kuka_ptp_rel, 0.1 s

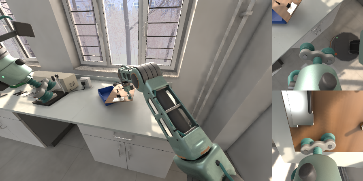R joints 126 1 -8 60 9 -72 99, 666 -342 127, -12 -14 -98, 92 -40 -6, 0. L joints 152 23 75 90 57 -58 82, 443 31 417, 11 -48 -87, -97 15 -20, 40. Torso joints 551. Camera 125 -48 555, 71 -47 -52, -55 -83 0

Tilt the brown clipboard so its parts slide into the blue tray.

R: PTP_REL {A1 -0.64, A2 -1.26, A3 -1.35, A4 -1.86, A5 0.30, A6 -2.39, A7 -0.27}
L: PTP_REL {A1 0.03, A2 0.12, A3 0.01, A4 0.09, A5 0.01, A6 0.00, A7 -0.01}
